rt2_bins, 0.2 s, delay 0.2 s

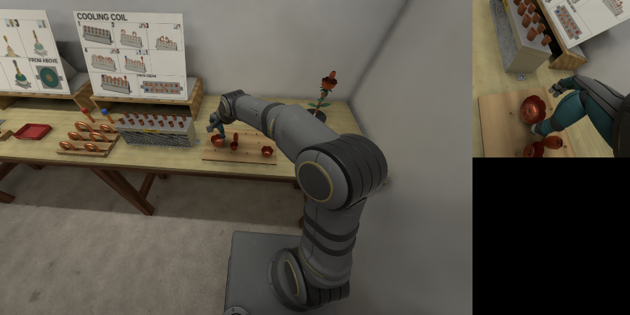R 492 270 77, 0 0 -100, 83 55 0, 66, tips 13 0 104, 20 79 105, 5 79 105. Camera 14 165 547, 61 5 -79, 8 -100 0

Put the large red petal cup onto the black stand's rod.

0 126 131 111 128 128 128 45 128 128 128 128 128 128 128 128 128
